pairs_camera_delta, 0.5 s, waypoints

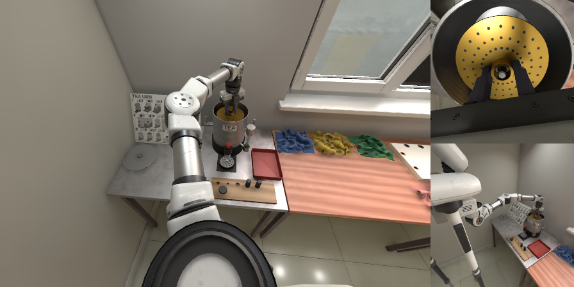R 80 -164 806, 0 67 75, 91 -32 28, 33. Base. Camera 744, 0 -67 -74

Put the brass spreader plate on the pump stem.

position x=-1 y=+1 z=+1 grip=+10
